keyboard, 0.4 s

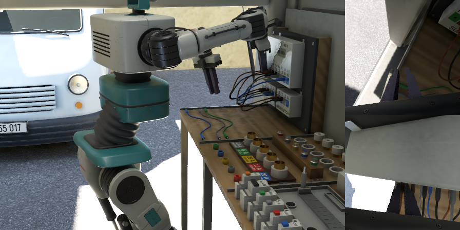R 383 342 1779, 22 89 41, 13 38 -91, 10. L 185 456 1860, 26 97 2, 68 -17 -72, 18. Base. Camera 540, 0 29 96, 100 1 0

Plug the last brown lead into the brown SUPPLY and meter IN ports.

R> d2 z10
